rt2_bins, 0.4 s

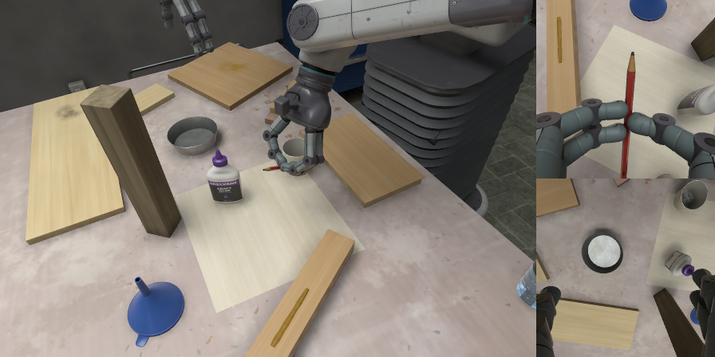R 657 -170 312, 0 0 -100, 0 100 0, 126, tips 0 -75 146, 12 74 147, -12 74 147. L 648 122 156, 50 9 -86, 18 -98 1, 0, tips 0 10 129, 12 -6 131, -12 -6 130. Camera 920 508 612, -37 -60 -71, -81 59 -8

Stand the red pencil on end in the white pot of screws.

0 128 128 128 128 128 128 0 128 128 128 128 128 128 128 128 128 99 106 147 138 74 119 255 128 128 128 128 128 128 128 128 128
